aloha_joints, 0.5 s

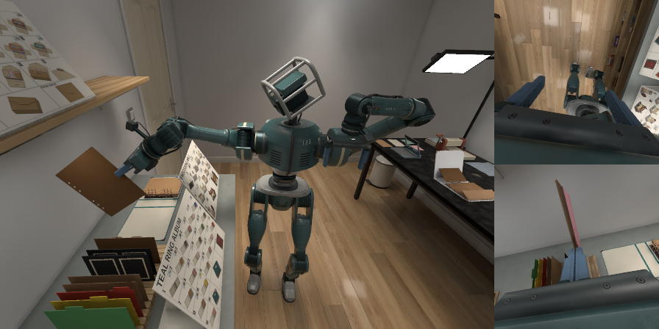R joints 127 59 -108 85 -130 112 -94, 489 -549 1281, 13 -80 -58, -99 -16 0, 0. L joints 152 42 -111 111 139 -97 64, 313 163 1270, 0 0 -100, 0 -100 0, 110. Torso joints 440. Base. Camera 1024 -99 1649, -86 -9 -50, -12 99 2
[2.653, 0.735, -1.933, 1.944, 2.430, -1.692, 1.115, 1.00, 2.218, 1.037, -1.888, 1.486, -2.275, 1.949, -1.641, 0.00, 0.440, 0.000, 0.000, 0.000]

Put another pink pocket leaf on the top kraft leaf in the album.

[2.655, 0.740, -1.933, 1.947, 2.429, -1.693, 1.115, 1.00, 2.219, 1.037, -1.887, 1.490, -2.275, 1.952, -1.640, 0.00, 0.440, -0.058, -0.015, -0.141]
